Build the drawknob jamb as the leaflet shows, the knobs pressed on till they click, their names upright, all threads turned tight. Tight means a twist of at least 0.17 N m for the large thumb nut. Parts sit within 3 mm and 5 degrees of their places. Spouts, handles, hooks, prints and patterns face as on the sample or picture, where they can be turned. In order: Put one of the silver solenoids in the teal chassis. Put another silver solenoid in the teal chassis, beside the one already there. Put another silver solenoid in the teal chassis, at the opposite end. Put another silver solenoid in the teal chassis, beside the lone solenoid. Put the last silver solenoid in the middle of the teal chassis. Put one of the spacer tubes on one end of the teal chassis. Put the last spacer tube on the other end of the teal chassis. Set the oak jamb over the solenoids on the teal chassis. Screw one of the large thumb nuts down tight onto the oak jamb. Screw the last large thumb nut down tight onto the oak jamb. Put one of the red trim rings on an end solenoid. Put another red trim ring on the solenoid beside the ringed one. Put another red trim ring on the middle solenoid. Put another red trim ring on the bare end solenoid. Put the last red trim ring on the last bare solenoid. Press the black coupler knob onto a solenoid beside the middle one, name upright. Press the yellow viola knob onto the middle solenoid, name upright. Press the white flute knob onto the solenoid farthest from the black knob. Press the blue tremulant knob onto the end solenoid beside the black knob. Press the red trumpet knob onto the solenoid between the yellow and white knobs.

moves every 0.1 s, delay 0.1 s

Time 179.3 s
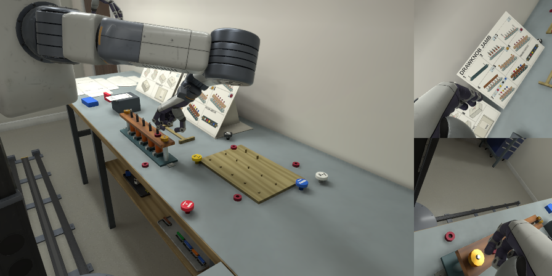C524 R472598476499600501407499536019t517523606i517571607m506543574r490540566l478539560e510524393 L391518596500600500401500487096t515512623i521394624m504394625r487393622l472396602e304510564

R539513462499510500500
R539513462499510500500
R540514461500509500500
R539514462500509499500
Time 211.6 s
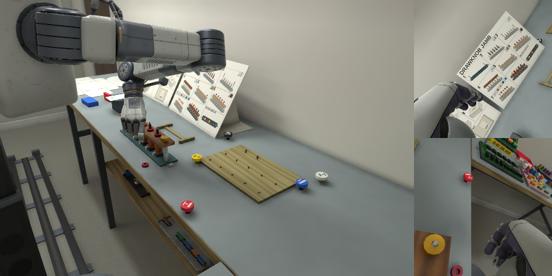C524 R446605476500600500522500402020t517523606i517571608m507544574r490540566l478539560e498532457 L391518596500600500401500487096t515512623i521394624m504394625r487393622l472396602e304510564

R501542498
R500529500
hold
R500504500
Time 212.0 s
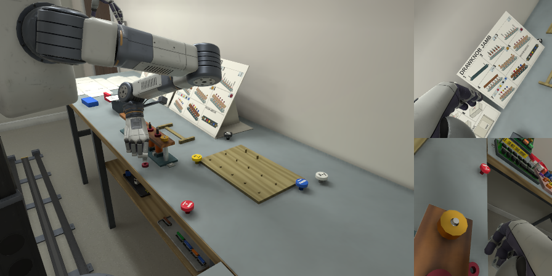C524 R446619475500600500527500404020t517523606i517571608m507544574r490540566l478539560e496539457 L391518596500600500401500487096t515512623i521394624m504394625r487393622l472396602e304510564

R500500500500500500500
hold
R500501500
R499507500
R499514499
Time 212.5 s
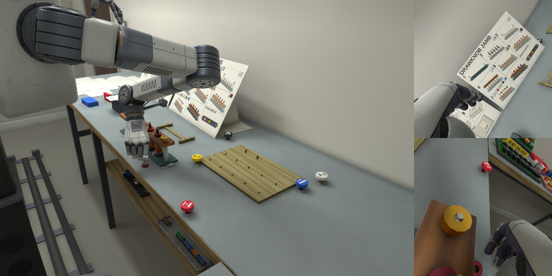C524 R446620475500600500527500404020t517523606i517571608m507544574r490540566l478539560e496539457 L391518596500600500401500487096t515512623i521394624m504394625r487393622l472396602e304510564

R499517499
R500515500
R500509500
hold
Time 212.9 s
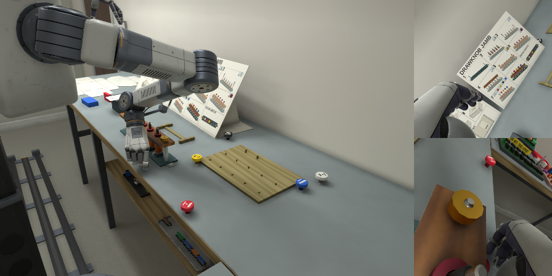C524 R446626475500600500527500404020t517523606i517571608m507544574r490540566l478539560e495543458 L391518596500600500401500487096t515512623i521394624m504394625r487393622l472396602e304510564

hold
Rt501505500i501494500
R501500500500499500500t500505500i501490500
Ri500495500
R500500501500500499500t500502500i501495500
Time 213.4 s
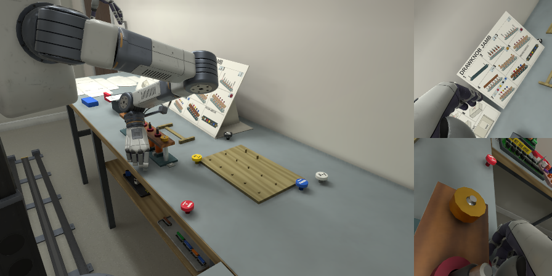C524 R446627475500600500527500404014t517526606i517567608m507544574r490540566l478539560e494543458 L391518596500600500401500487096t515512623i521394624m504394625r487393622l472396602e304510564

Rt500501500
R500500500500500500500t500502500
Rt500499500
Rt500501499i500497499m500500499r500500499l501500499
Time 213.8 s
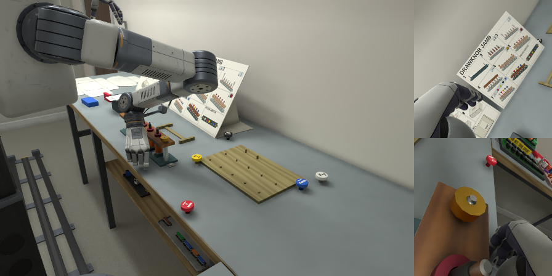C524 R446627475501600500527500404010t517528607i518563608m507544574r490540566l478539560e494543458 L391518596500600500401500487096t515512623i521394624m504394625r487393622l472396602e304510564

Rt501504498i501495497m500500497r500500497l501500497
Rt501506498i501494497
Rm500500497r500500497
R500496501t500506498i501493497m500500497r500500497l501500497
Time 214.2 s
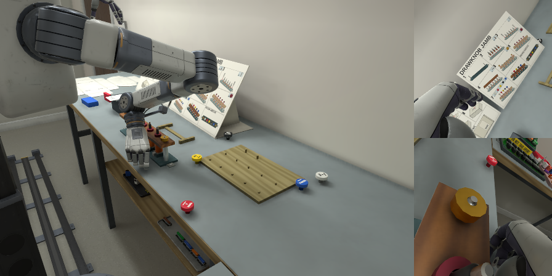C524 R446627475500600500527500404009t518529606i518562608m507544572r490540563l479539557e494543458 L391518596500600500401500487096t515512623i521394624m504394625r487393622l472396602e304510564

R500489500m500500497e501491503
R500479500m500500497r500500497
R500468500m500500497r500500497l500500498
R500457501
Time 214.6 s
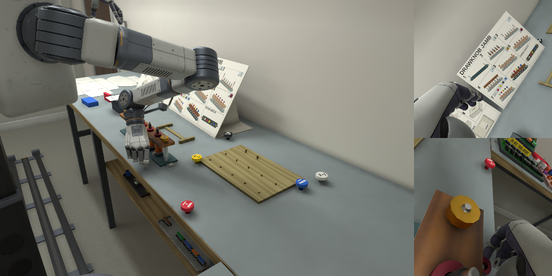C524 R446623475500600500527500404008t518530607i518562608m507544569r490540561l480539555e495540458 L391518596500600500401500487096t515512623i521394624m504394625r487393622l472396602e304510564

R499447501m500500497r500501497l500501498
R497447509499502500500e504469506
R492454524499505500500m500500497e495462519
R487467540500508500500e485470528
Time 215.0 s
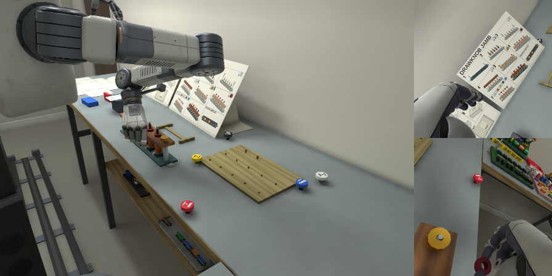C524 R446604476500600500527500404008t518530607i518562608m507544565r491541557l479540552e498530458 L391518596500600500401500487096t515512623i521394624m504394625r487393622l472396602e304510564

R484480551500510500500m500501498r499501499l500501499e478485531
R482490556500511500500e474498531
R482494558500512500500e471502531
R482495558500512500500e468501531
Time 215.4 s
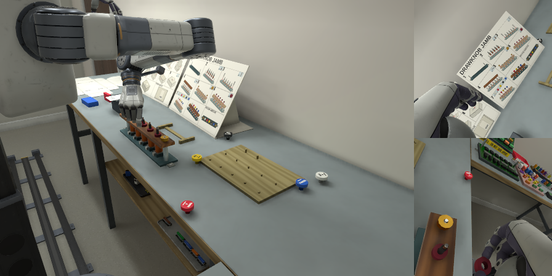C524 R440595493500600500515500401009t518530607i518562608m507545563r490541556l479541551e491522469 L391518596500600500401500487096t515512623i521394624m504394625r487393622l472396602e304510564

R482496557501512500500r500502499l500501500e467512527
R483497555501511500500e466521524
R485500550501509500500e466527519
R488505539501507500500
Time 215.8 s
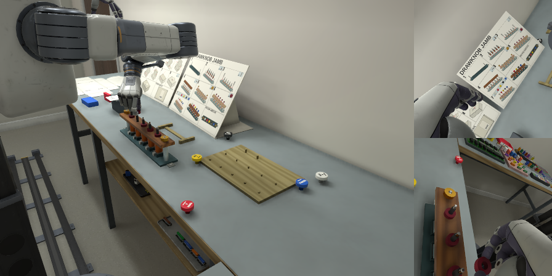C524 R434593516500600500499500400009t518530607i518562608m507545563r490543556l478542551e478526481 L391518596500600500401500487096t515512623i521394624m504394625r487393622l472396602e304510564

R492510525
R497511512
R500507505
hold
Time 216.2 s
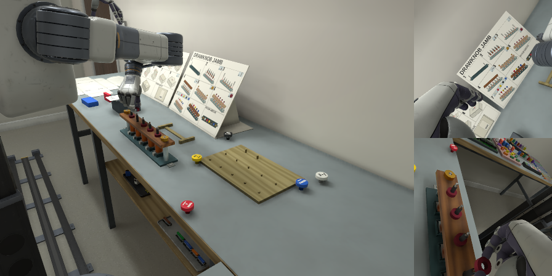C524 R430596527500600500492500400009t518530607i518562608m507545563r490543556l478542551e469532486 L391518597500600500401500487096t515512623i521394624m504394625r487393622l472396602e304510564

hold
hold
R499502499499501500500
R499505499
R499507499
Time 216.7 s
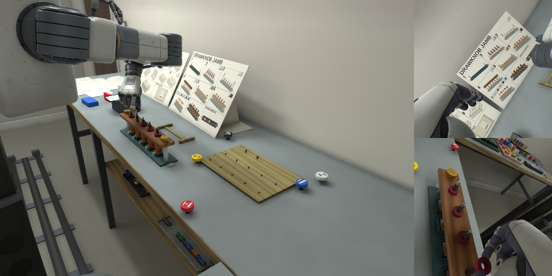C524 R430596527500600500492500400009t518530607i518562608m507545563r490543556l478542551e468533486 L391518596500600500401500487096t515512623i521394624m504394625r487393622l472396602e304510564

R500507500499500500500
R500508500
R500511500
R500515500
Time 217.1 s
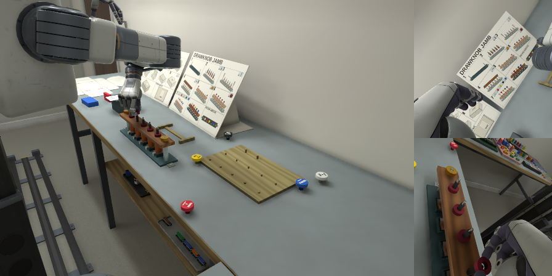C524 R430599527500600499492499400009t518530607i518562608m507545563r490543556l478542551e467534486 L391518596500600500401500487096t515512623i521394624m504394625r487393622l472396602e304510564

R500517500
R500516500e496514498
R500512500e497514497
R500507500
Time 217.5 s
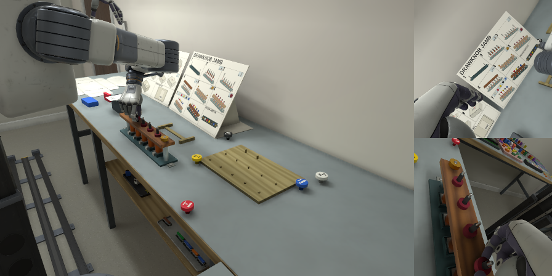C524 R430605527500600499491499400009t518530607i518562608m507545563r490543556l478542551e465539485 L391518596500600500401500487096t515512623i521394624m504394625r487393622l472396602e304510564

hold
hold
hold
R500500500500499500500t499502499i500496498
Rt499500500i500499500
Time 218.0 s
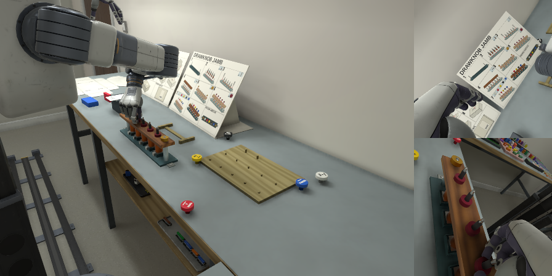C524 R430607527500600499492499400009t518530607i518562608m507545563r490543556l478542551e465540485 L391518596500600500401500487096t515512623i521394624m504394625r487393622l472396602e304510564

Rt500498500i500502500
Rt500495501i500504500
Rt499492501i499509499m500499503r500499502l500499501
R500499500t499493500m500499506r500496504l500500503
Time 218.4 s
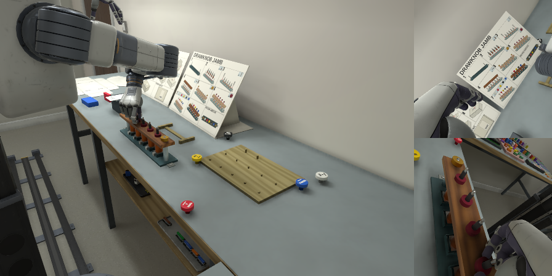C524 R430607527500600499493499400012t518528607i518564608m507545563r490543556l478542551e465540485 L391518596500600500401500487096t515512623i521394624m504394625r487393622l472396602e304510564

R500493500t499497499i499504499m500500507r500499505l500499503
R500484500t500500499m500500506r500499503l501498506
R500472500i500499500m500500506r500501505
R500464500500499500500t500501500l500500503
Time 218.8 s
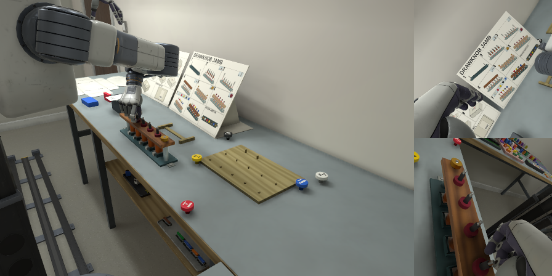C524 R430604527500600499492499400021t517522607i517571607m507544570r490541560l478541555e466539485 L391518596500600500401500487096t515512623i521394624m504394625r487393622l472396602e304510564

R500464500l500500502
R500470500r500500502
R500482500
hold
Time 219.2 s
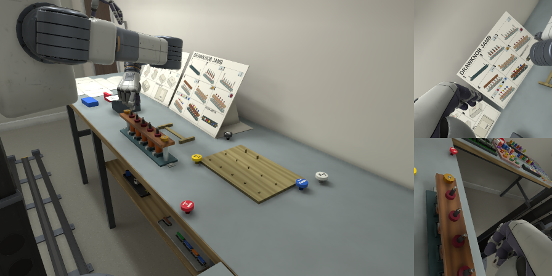C524 R430590527500600499493499400019t517523607i517571608m507544574r490541565l478540559e469533486 L391518596500600500401500487096t515512623i521394624m504394625r487393622l472396602e304510564

Rr500499501l501499501
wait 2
Rt500500501i500501502m499500501
Rt501495508i500508511m499501512
Rt502482516i501521517m498514535
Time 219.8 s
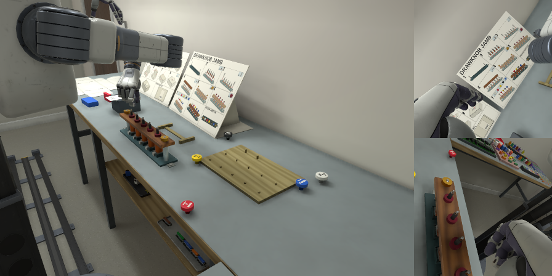C524 R430589527500600499493499400020t517523607i517571609m506544574r490540566l479539560e469533486 L391518596500600500401500487096t515512623i521394624m504394625r487393622l472396602e304510564

Rt499471516i504530514m499537547
Rt500471509i506525506m501558538
Rt498481501i506513500m502544519
Rt498491498i504504499m502528502
